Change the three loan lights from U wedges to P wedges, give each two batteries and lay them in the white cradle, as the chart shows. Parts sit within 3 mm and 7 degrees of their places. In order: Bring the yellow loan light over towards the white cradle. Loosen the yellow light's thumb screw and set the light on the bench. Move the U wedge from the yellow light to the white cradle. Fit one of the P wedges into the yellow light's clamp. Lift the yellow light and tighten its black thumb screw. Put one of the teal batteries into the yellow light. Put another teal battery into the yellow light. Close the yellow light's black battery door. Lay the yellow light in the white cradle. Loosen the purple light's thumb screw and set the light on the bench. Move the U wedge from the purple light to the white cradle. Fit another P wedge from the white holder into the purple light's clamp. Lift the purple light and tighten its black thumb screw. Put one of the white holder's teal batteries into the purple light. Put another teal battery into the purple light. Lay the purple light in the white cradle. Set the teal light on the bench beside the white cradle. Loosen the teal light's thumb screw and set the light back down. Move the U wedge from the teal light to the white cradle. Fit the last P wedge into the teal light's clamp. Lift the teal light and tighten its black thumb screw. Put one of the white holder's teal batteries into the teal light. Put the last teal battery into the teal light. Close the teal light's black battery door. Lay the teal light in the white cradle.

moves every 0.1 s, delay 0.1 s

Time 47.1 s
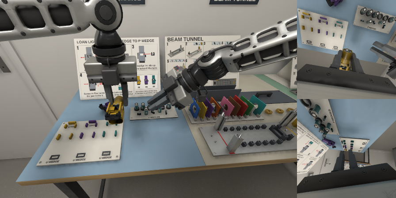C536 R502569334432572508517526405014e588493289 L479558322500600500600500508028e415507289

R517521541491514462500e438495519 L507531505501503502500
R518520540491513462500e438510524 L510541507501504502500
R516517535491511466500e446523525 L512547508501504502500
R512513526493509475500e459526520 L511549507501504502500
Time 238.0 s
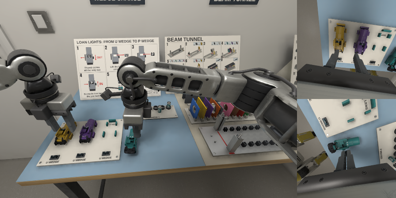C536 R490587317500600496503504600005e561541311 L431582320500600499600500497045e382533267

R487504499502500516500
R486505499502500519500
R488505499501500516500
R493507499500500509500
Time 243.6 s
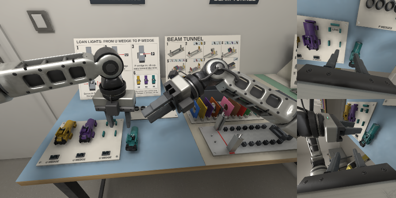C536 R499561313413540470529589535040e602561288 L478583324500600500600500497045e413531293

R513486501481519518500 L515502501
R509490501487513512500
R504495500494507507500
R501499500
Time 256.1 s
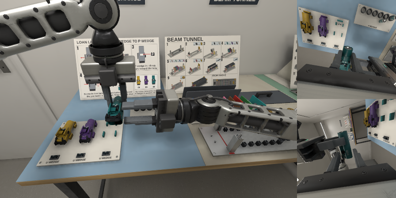C536 R484556310400498491498600500040e605554288 L478557319500600500600500508028e414517291

R527501509503497498500e515488489 L491498499489489487500
R528508517512489490500 L487497499484485481500
R521514525522480482484 L486496499482483478500
R517518530528475477500 L485496499480481477500
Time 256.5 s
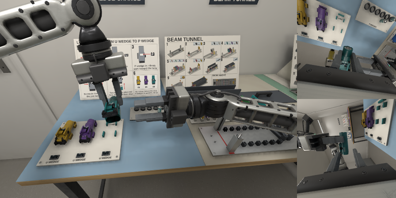C536 R493558315402509481507599512040e607545289 L474556319522596485595483526028e403524288

R515519531529474475500 L485495499480481477500
R514520531530473474500 L485493500481481477500
R514520533530473474500 L485492501481481476500
R515519535530473474500 L485492502480481476500
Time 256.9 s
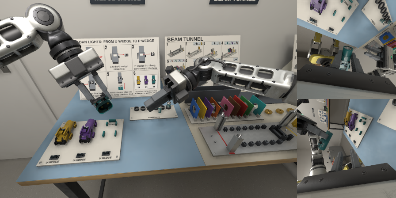C536 R500566328425554461526578557024e591534302 L468553319559576471574465558028e392535279

R516518536530473474500 L484492503480481477500
R517517537530473475500e458472514 L484491503480481477500e479518473
R517516539530473475500 L483491504481481476500e480519470
R516514539530474475500 L482491505481481476500e484525471
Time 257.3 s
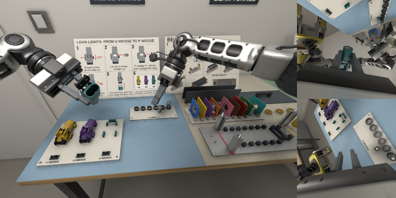C536 R507573344467590471517536592024e574523308 L461550320588541475540467585028e384544268

R514514537528476477500 L481492505481481477500e488531470
R509517526519483484500 L481491506481482477500e492533470
R504520514510490492500 L481492506481482477500e494530469
R502516506504496497500 L484494506484485481500e497526473
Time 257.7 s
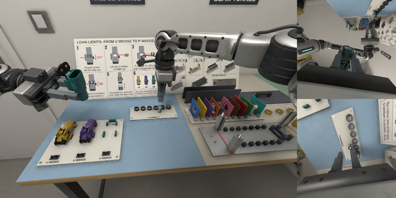C536 R512579356497600496495504600024e567519310 L454546322599508492509482598028e380554258

R500506502502499499500 L488495504489489486500e499520480
L493497502494494493500e500511489
hold
hold
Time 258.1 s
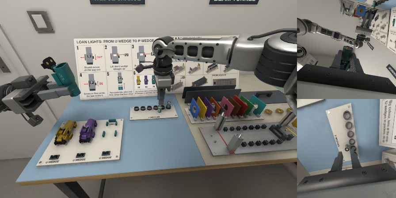C536 R512583357500600499492501600024e566521310 L448544324599487510490500599028e379562249

hold
hold
R500511500
R500522501
R500524501
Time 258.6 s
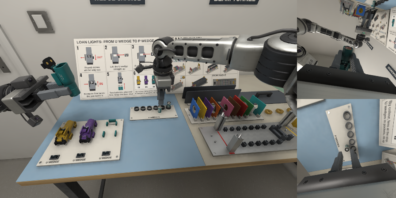C536 R512586358500600499492501600024e566523310 L448544324599488510490500600028e379562249

R500517500
R500509500
R500503500
hold
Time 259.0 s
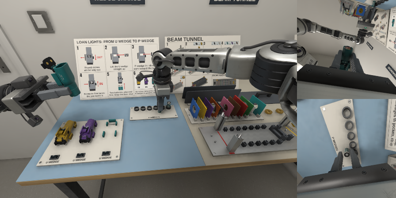C536 R512592358500600499492501600024e565525311 L448544324599488510490500600028e379562249

R500500500500500500490
hold
hold
hold
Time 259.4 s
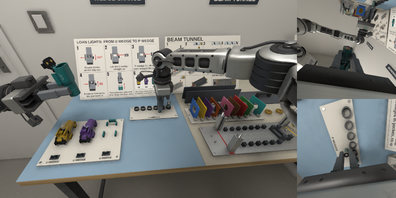C536 R512592358500600499492501600016e565525311 L448544324599488510490500600028e379562249

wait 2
R500487500
R497475498500500501500
R484475489500500504500
R469486478499500507500
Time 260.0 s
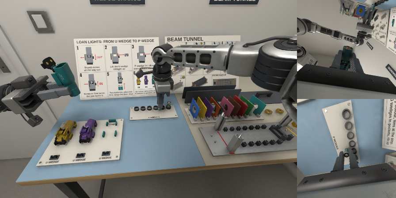C536 R511585357499600500492500600016e566522310 L448544324599488510490500600028e379562249

R459494471499500509500
R455500469499500510500
R454502468499500510500e492501501
R456502469499500510500e491501501
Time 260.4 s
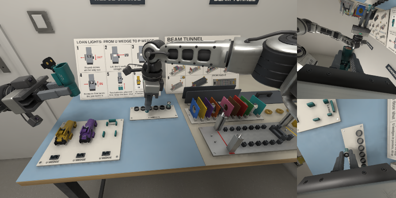C536 R494583345486599498492501600016e563522310 L448544324599488510490500600028e379562249

R463501475499500509500e492502501
R473501481499500507500
R486501490
hold
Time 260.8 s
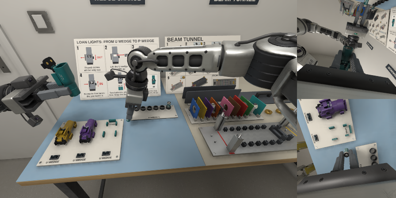C536 R480584335475597497492501600016e560523311 L448544324599488510490500600028e379562249

R500500500
hold
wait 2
R504509501500500508500
R508518501499500516500
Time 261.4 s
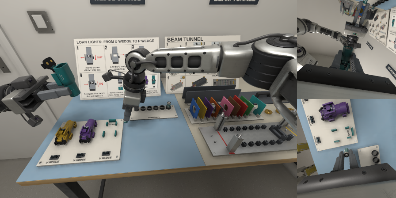C536 R479584335474597497492501600016e560523311 L448544324599488510490500600028e379562249

R512521501498500518500
R510518501499500516500
R509514501500500508500
R510511501500500499500
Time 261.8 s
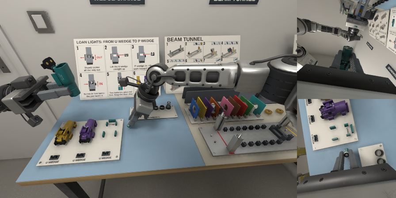C536 R483592335453588496492500600016e574533309 L448544324599488510490500600028e379562249

R509508500500500492500
R510510500500500487500
R510511500501500482500
R509511500502500479500
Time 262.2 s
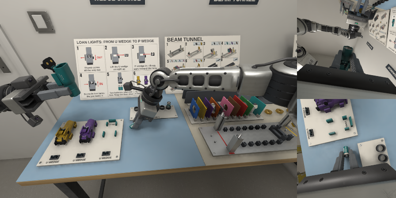C536 R488596336463593496492501600016e572531310 L448544324599488510490500600028e379562249

R507508500502500478500
R505506500502500479500
R503504500501500483500
R502503500501500488506
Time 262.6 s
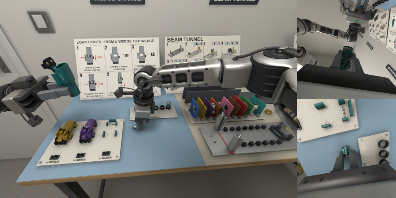C536 R490599336492600499492500600016e559527311 L448544324599488510490500600028e379562249

R501502500500500493500
hold
R500500500
R499500500
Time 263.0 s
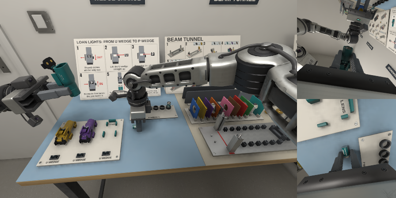C536 R490599336500600499492501600022e556526311 L448544324599488510490500600028e379562249

R494500500
R489499499
R486499498
R487500499
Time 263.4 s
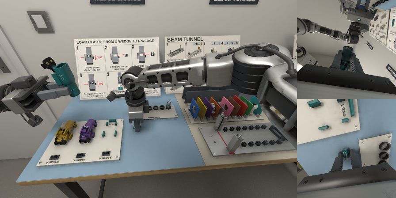C536 R488599336500600499492501600022e552527311 L448544324599488510490500600028e379562249

R492502499
R498502500
R499502500
R500502500500500500478
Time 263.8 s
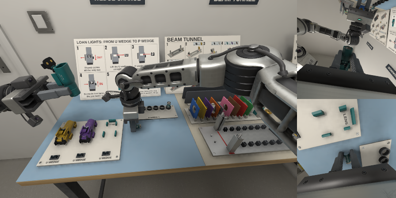C536 R485599335500600499492501600022e550527311 L448544324599488510490500600028e379562249

hold
hold
hold
R500500500
R500487500
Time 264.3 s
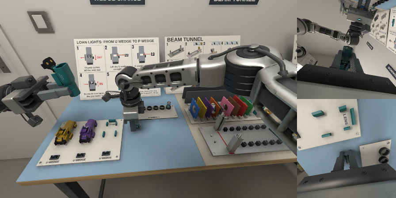C536 R485599335500600500492500600015e550527311 L448544324599488510490500600028e379562249

R499472499500500501500
R493458495500500506500e509477497
R487452491499500511500
R481449487498500516500
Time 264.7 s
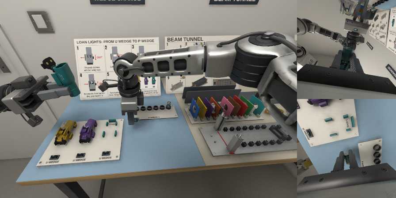C536 R482583333492600499492500600015e554519310 L448544324599488510490500600028e379562249

R477451483498500520500
R475452482498500522500
R474451482498500522500
R474451482498500522500
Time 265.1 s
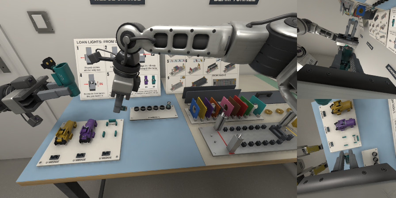C536 R471562326462593497492500600015e562515309 L448544324599488510490500600028e379562249

R475450482498500522500
R475450482498500522500
R475450482498500522500e508497498
R475449482498500522500e505496498
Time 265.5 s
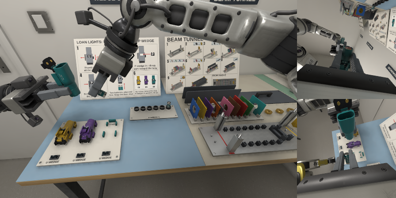C536 R461541318435576495492500600015e566514308 L448544324599488510490500600028e379562249

R476449482498500522500
R475452483498500522500
R473458486498500520500
R474479494499500513500
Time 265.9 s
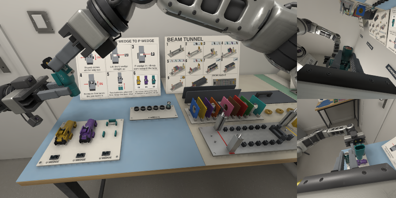C536 R450520311415552493492501600015e565513308 L448544324599488510490500600028e379562249

R477499502
R486507504
hold
R501500500500500500500
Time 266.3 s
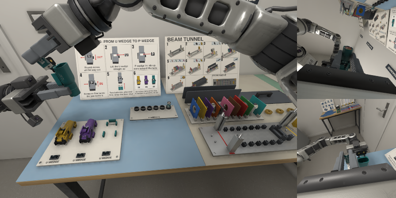C536 R443520312413548493492500600015e560515309 L448544324599488510490500600028e379562249

R501500501
hold
hold
R500500499
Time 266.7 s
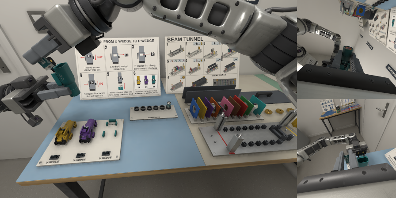C536 R444520312413548493492500600015e561515309 L448544324599488510490500600028e379562249

hold
hold
hold
R498500512499499501500
R497501522
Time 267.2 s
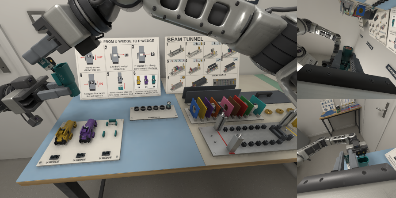C536 R443520312413548493492500600015e560516309 L448544324599488510490500600028e379562249

R496502524499499501500
R497503518
R498504510
R500505504
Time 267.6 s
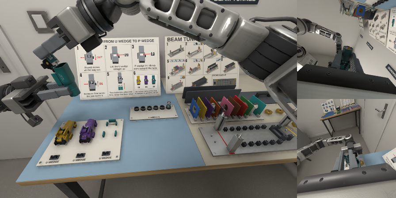C536 R442521321412547491490502600015e557519310 L448544324599488510490500600028e379562249

R500504500
R499502499
R498501500500500501500
R498501500500500503500
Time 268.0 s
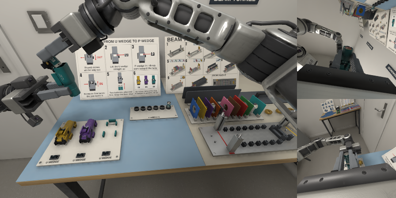C536 R442523321412547491491501600015e557520311 L448544324599488510490500600028e379562249

R500500500499500509500
R502500500499500515500
R504500500498500518500
R504500500498500517500
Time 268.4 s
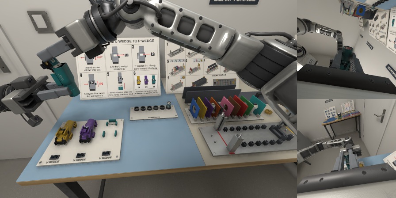C536 R442523322407536491491501600015e560526311 L448544324599487510490500600028e379562249

R504500500499500515500
R504501500499500512500
R503502500499500507500
R501502500
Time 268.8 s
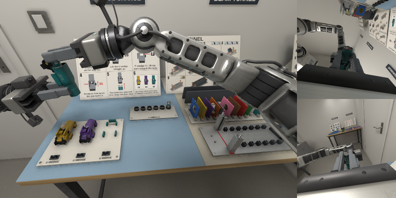C536 R444523322401513491491501600015e565540311 L449544324599488510490500600028e379562249

hold
R500501500500500500500 L500500500500500499500
R500501500
hold
